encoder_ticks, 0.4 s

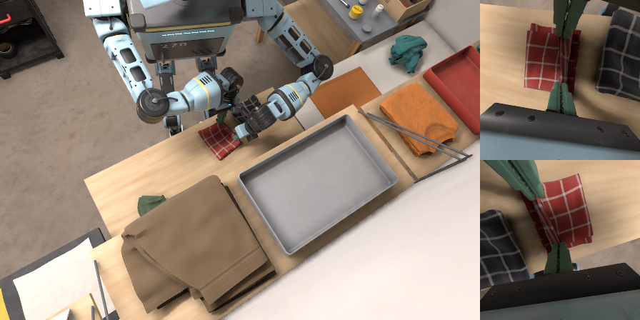R joints 100 -12 -105 100 63 -99 93, 321 92 815, 28 -20 -94, 34 -90 29, 2. L joints 76 46 -68 113 -100 79 78, 410 144 817, -12 -35 -93, -34 89 -30, 2. Torso joints 422. Base. Camera 917 -76 1988, -33 17 -93, 21 97 10
3182,1908,857,3181,2767,917,3104,2,2912,2574,1279,3334,906,2943,2938,2,422,0,0,2048

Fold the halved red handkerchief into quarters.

3220,2025,907,3298,2792,912,3089,3,2985,2468,1276,3286,912,3022,3011,2,422,0,0,2048
